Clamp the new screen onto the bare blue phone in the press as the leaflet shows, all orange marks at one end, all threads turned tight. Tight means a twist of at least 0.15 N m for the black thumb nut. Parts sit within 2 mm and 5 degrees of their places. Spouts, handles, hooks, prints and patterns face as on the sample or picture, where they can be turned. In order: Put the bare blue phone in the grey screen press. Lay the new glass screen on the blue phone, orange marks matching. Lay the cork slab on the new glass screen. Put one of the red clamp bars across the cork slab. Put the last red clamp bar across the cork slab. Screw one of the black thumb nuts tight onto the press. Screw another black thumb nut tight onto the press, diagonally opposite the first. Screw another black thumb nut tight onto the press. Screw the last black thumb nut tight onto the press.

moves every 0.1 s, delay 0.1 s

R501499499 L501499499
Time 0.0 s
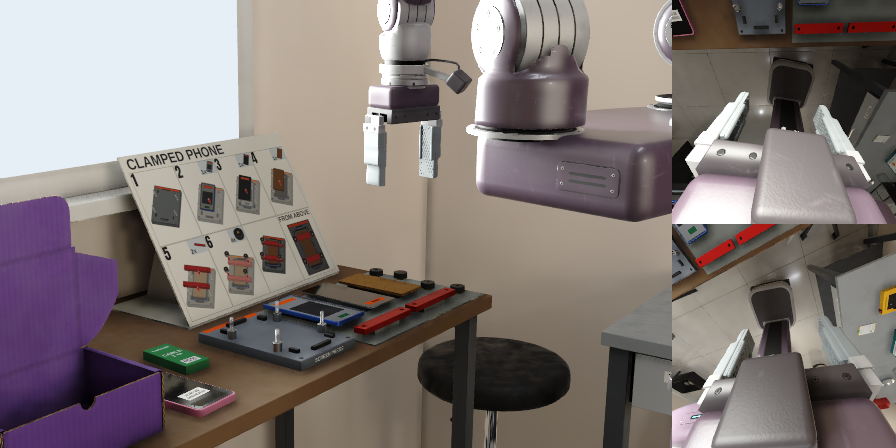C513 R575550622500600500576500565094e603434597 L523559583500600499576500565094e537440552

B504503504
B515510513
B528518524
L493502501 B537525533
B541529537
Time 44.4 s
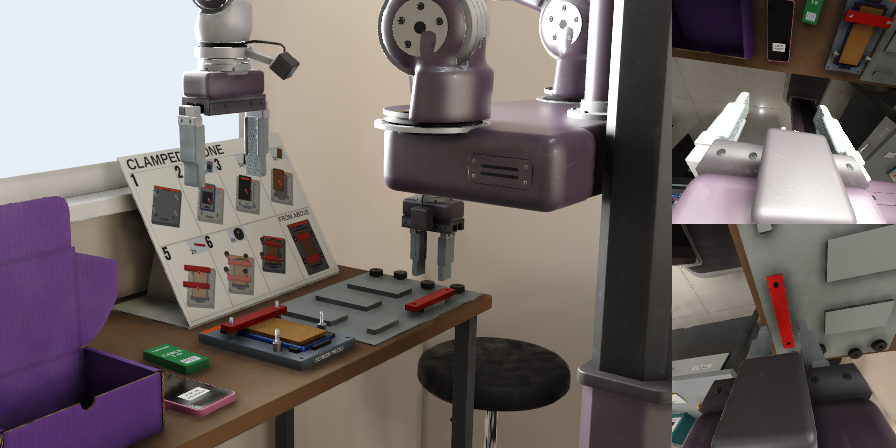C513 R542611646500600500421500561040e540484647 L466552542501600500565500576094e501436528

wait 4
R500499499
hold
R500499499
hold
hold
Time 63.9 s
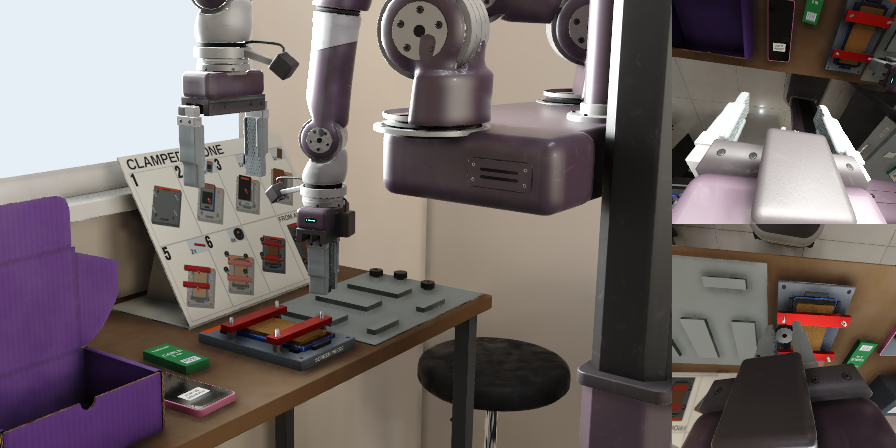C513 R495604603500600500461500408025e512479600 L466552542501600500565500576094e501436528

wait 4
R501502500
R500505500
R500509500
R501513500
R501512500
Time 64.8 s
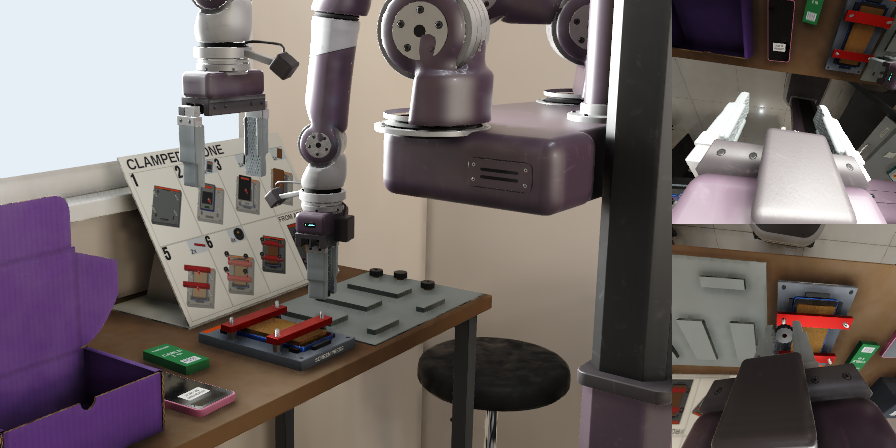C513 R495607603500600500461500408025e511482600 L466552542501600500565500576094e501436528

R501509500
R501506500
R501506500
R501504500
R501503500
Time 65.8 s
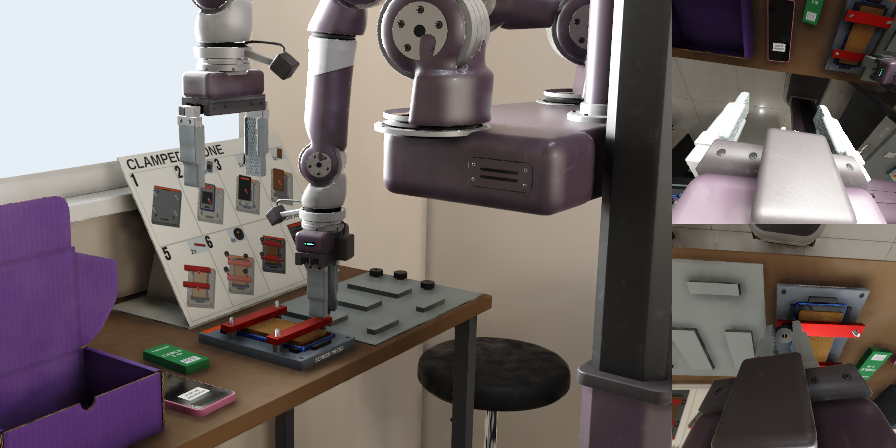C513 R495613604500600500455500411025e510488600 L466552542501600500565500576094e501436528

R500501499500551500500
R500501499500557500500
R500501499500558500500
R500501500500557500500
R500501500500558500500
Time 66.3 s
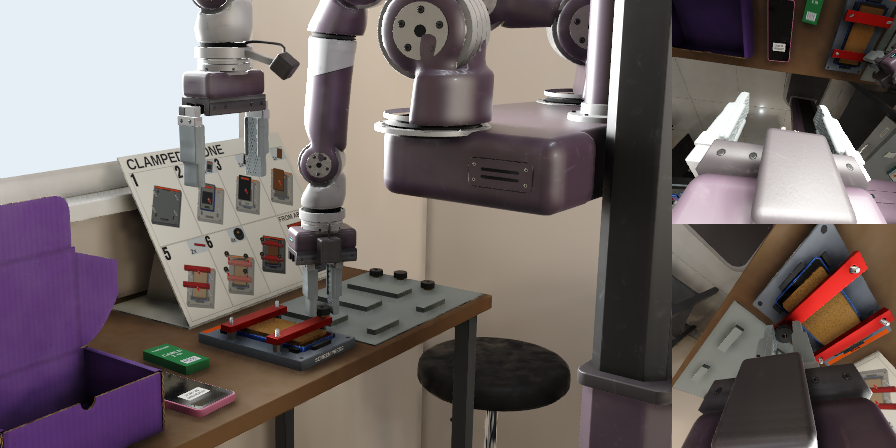C513 R495613603500600500402500481025e510488600 L466552542501600500565500576094e500436528

R500501500500559500500
R500501500500558500500
R500501501500558500500
R500501501500558500500
R500501501500558500500
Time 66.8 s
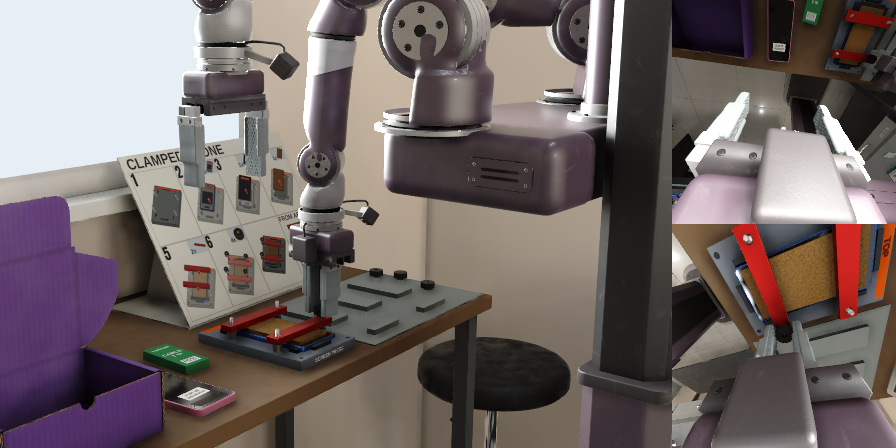C513 R494613604500600500448500585025e510488600 L466552542501600500565500576094e500436528

R501501501500558500500
R501501501500558500500
R501501501500558500500
R501501501500559500500
R502501501500558500500
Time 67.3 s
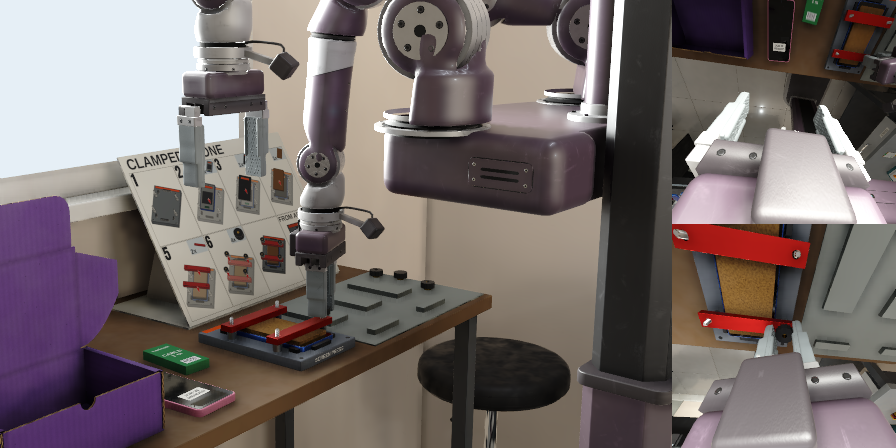C513 R494613604500600500553500585025e510488601 L466552542501600500565500576094e501436528

R502501501500558500500
R502501501500558500500
R502501501500559500500
R502501500500559500500
R502501500500558500500
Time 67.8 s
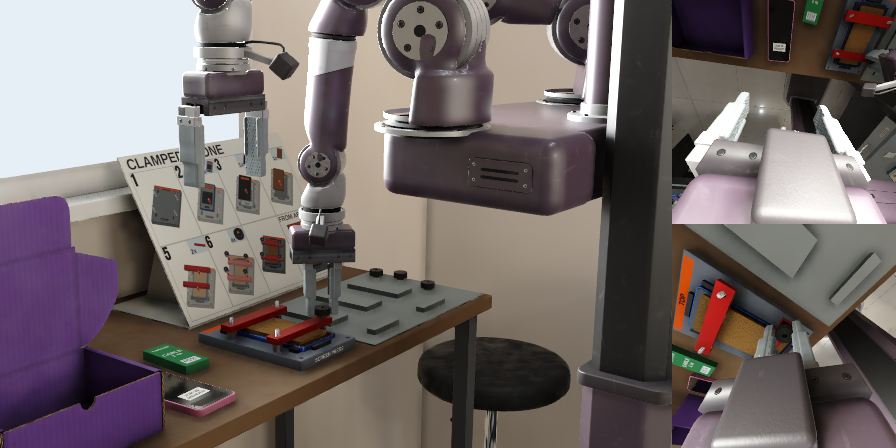C513 R495613604500600500600500502025e510488601 L466552542501600500565500576094e500436528

R502501500500558500500
R502501500500558500500
R502501499500557500500
R502501499500552500500
R501501499500542500510
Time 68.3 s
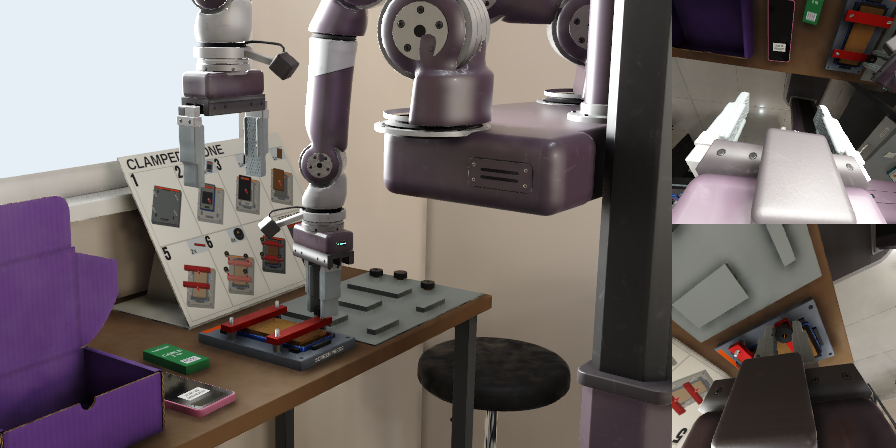C513 R495613604500600500547500412025e510488601 L466552542501600500565500576094e501436528

R500501499500512500500
R500500500500479500500
R500499500500458500500
R501499500500447500500
R502499500500442500500
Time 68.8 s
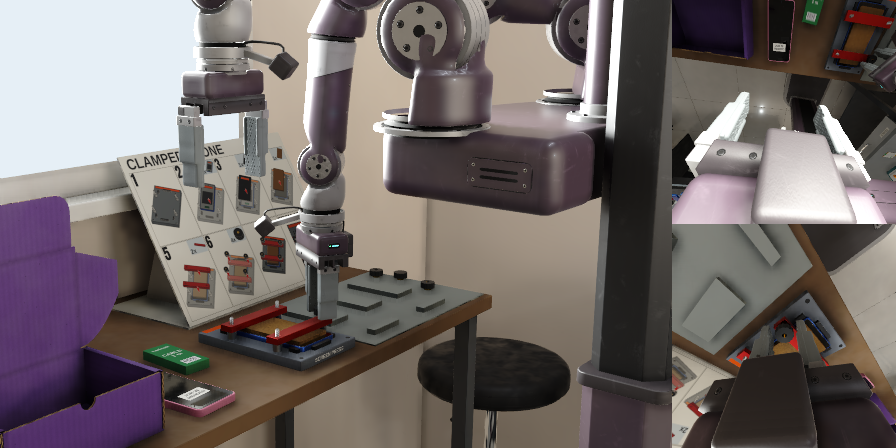C513 R494614604500600500556500417035e510489600 L466552542501600500565500576094e501436528

R501499500500442500500
R501499500500443500500
R502499500500443500500
R502500500500442500500
R501500500500442500500
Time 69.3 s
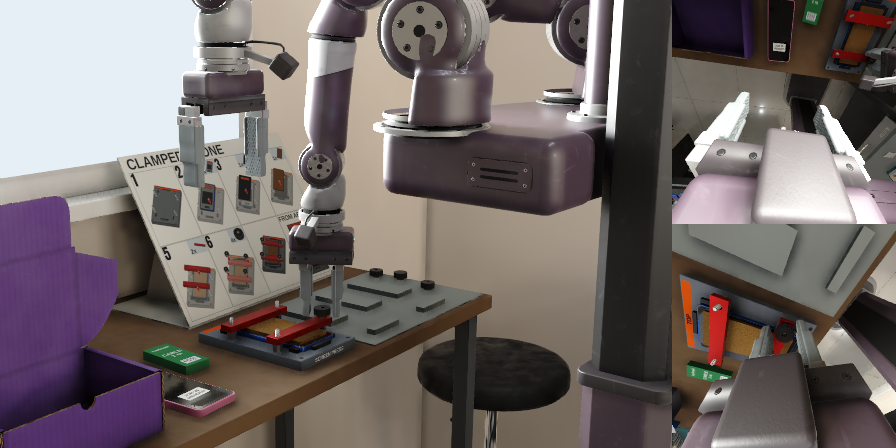C513 R495614604500600501600500502035e510489600 L466552542501600500565500576094e501436528

R501499500500442500500
R501499501500443499500
R501499501500443499500
R502499500500443500500
R502499500500442500500
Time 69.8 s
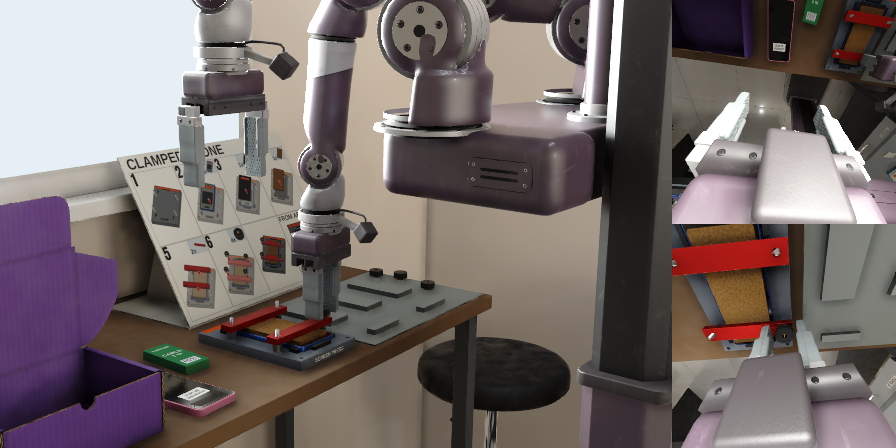C513 R495614604500600501532499595035e510489600 L466552542501600500565500576094e501436528

R501499500500442500500
R500499501500442500500
R501500501500443500500
R501500500500443500500
R501499500500444500500
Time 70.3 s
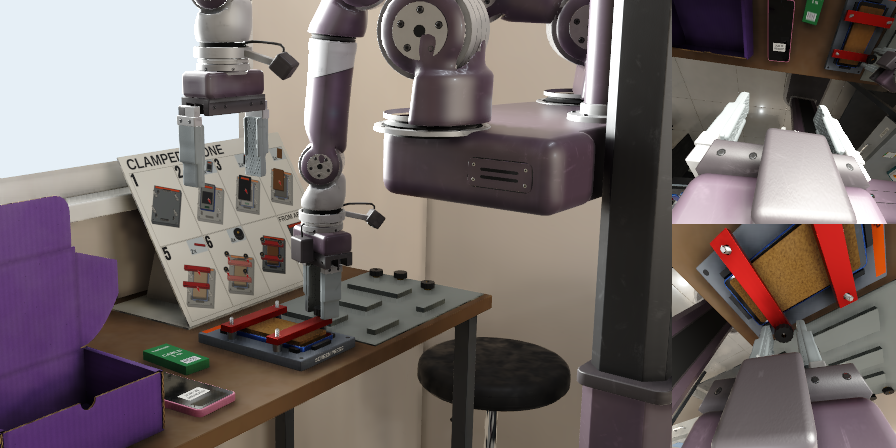C513 R495614604500600501430499571035e510489600 L466552542501600500565500576094e501436528

R501499500500452500500
R501499500500466500482
R501499500500494500500
R501499500500522500500
R501499500500543500500
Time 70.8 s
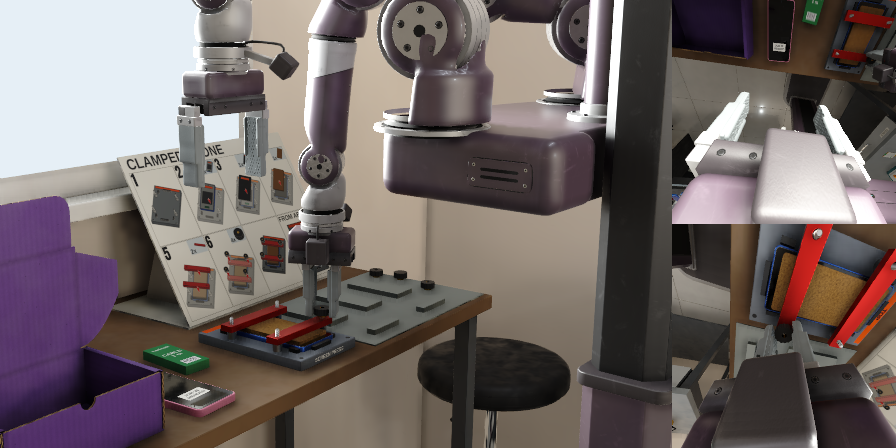C513 R495614604500600500402500522025e510489600 L466552542501600500565500576094e501436528

R501499500500554500500
R501499500500557500500
R501499500500557500500
R501499500500557500500
R501499500500557500500
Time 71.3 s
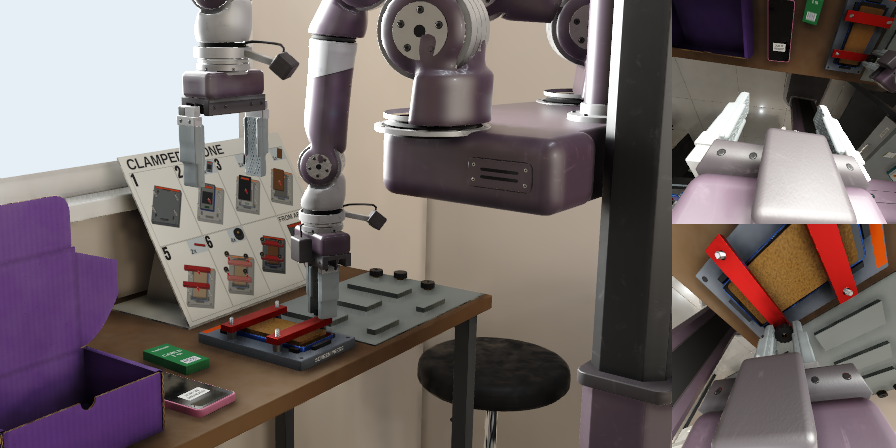C513 R495614604500600500474500597025e510489600 L466552542501600500565500576094e501436528

R501499500500558500500
R501499500501558500500
R501499500501557500500
R501499500500558500500
R501499500500558500500
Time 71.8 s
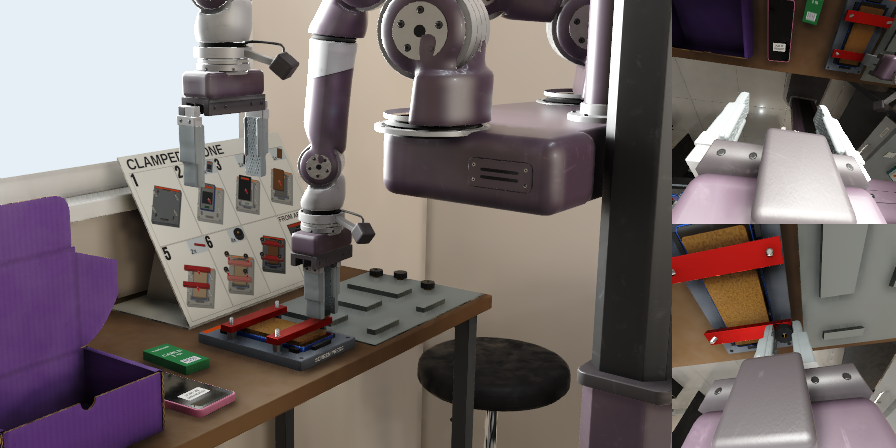C513 R495614604500600500575500566025e510489600 L466552542501600500565500576094e501436528

R501499500500557500500
R501499500501557500500
R501499500501558500500
R501499500500558500500
R501499500500558501500
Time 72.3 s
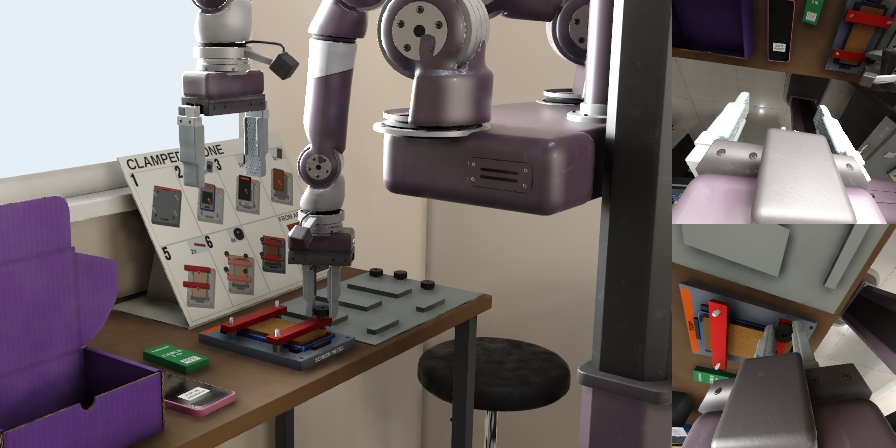C513 R495614604500600500596500473025e511489600 L466552542501600500565500576094e501436528

R501499500500557501500
R501499500500555500500
R501499500500547500500
R501499500501537500500
R501499500501521500500
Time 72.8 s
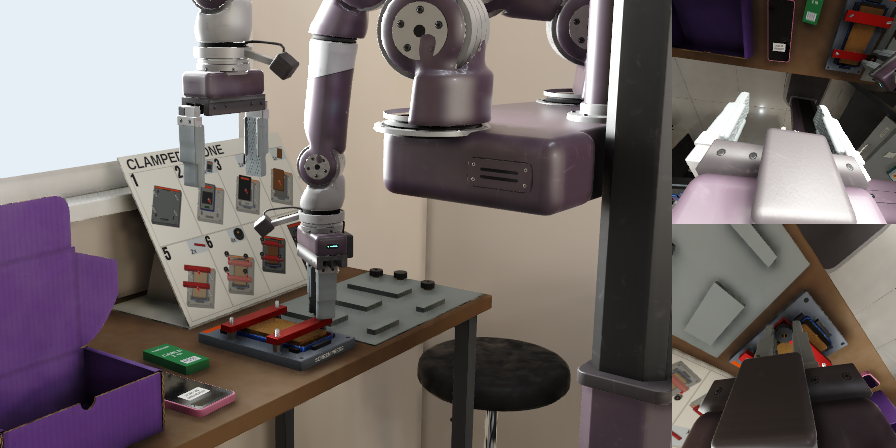C513 R494614604500600500526500403025e511489600 L466552542501600500565500576094e501436528

hold
hold
hold
R501499500500485500510
R501499500500469500500
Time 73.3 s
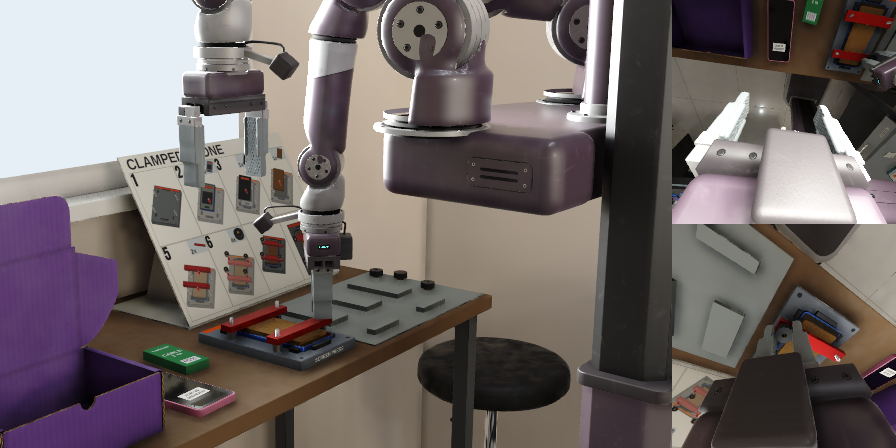C513 R494614604500600500510500401026e511489600 L466552542501600500565500576094e501436528

R501499500500456500500
R501499500500447500500
R502499500500443500500
R502500500499442500500
R501500500499442500500
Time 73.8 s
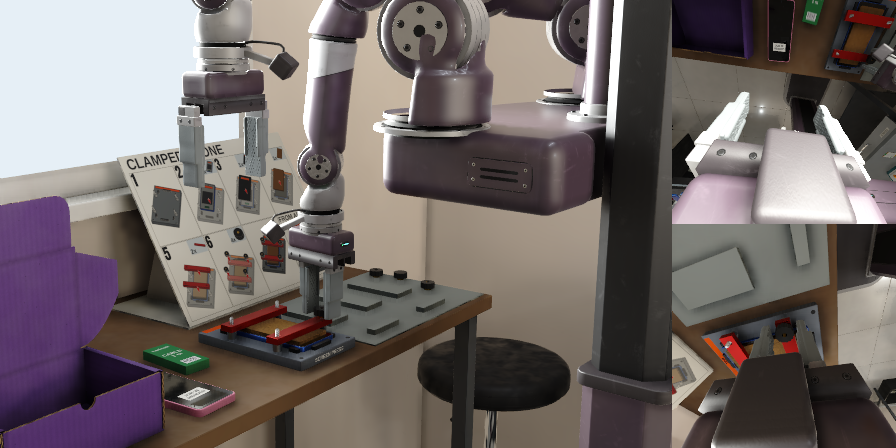C513 R495614604500600501580500440035e511489600 L466552542501600500565500576094e501436528

R501499500500443500500
R501499500500442500500
R501499500500442500500
R501499501500443500500
R501499500499443500500
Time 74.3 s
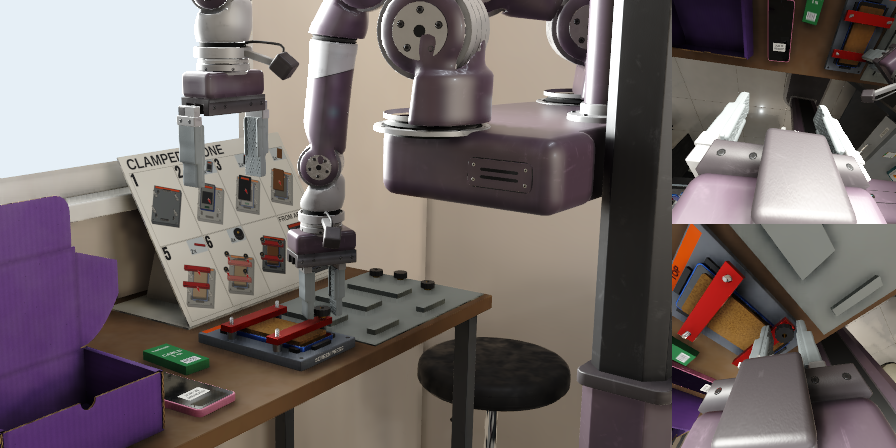C513 R495614604500600501584499555035e511489600 L466552542501600500565500576094e501436528

R501499500499442500500
R502499501500442500500
R501499501500443500500
R501499500500443500500
R501499500500443500500
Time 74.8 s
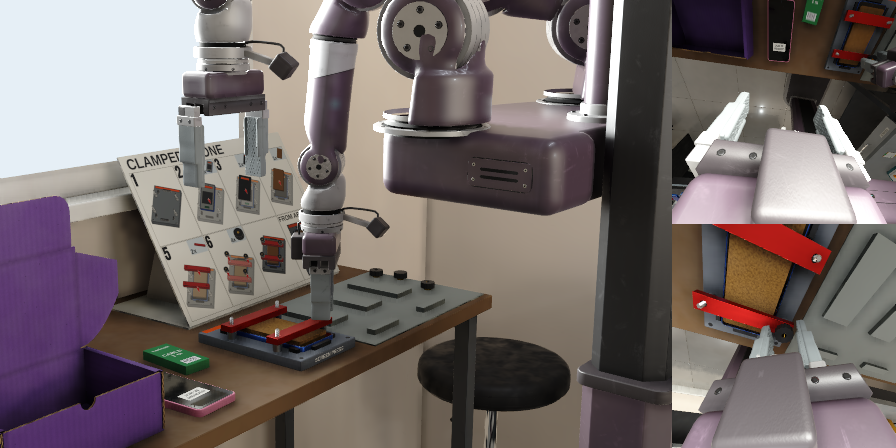C513 R495614604500600500489500599035e511489600 L466552542501600500565500576094e501436528

R501499500500442500500
R501500500500442500500
R501500500500444500500
R501499500500453500500
R501499501500466500482
